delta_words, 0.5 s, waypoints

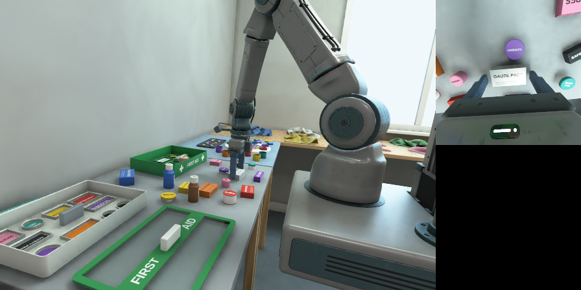R 87 270 864, 0 100 0, 35 0 94, 92. Base. Camera 1097, 1 20 98, 100 -6 0

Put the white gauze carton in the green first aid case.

R up 4 tipaway 0 close 19 B500500500
